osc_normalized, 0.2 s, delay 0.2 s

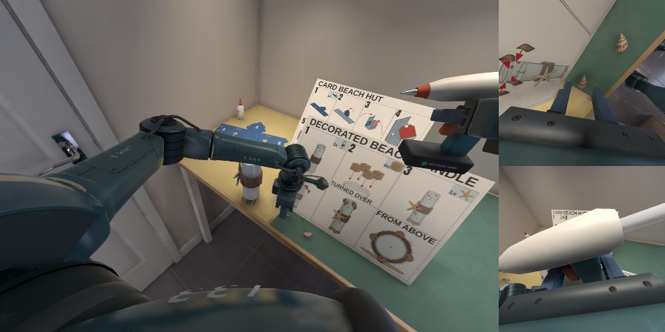R 539 -154 392, 87 23 -44, 26 -96 0, 55. L 479 97 35, 0 0 -100, -99 -11 0, 37. Base. Camera 104 36 566, 65 32 -69, 44 -90 0

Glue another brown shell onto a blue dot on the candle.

[0.000, 0.000, 0.000, 0.000, 0.000, 0.000, 0.04, 0.001, -0.001, -0.004, 0.000, 0.000, 0.000, 0.41, 0.000, 0.000, 0.000]
